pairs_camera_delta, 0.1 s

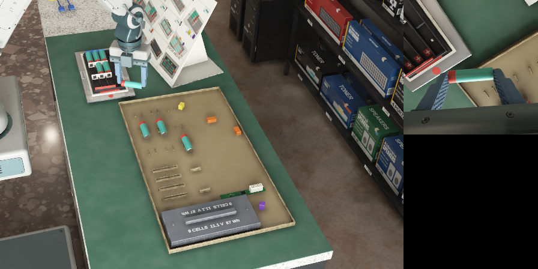R -208 -161 1754, -3 75 66, 98 15 -12, 64. Base. Camera 1105, 4 -76 -65

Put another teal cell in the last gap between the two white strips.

position x=-24 y=-14 z=+15 rotation rx=+0.7 ry=-15.2 rz=-13.1 grip=-10 | base forward=+0 left=+0 turn_left=+0.0
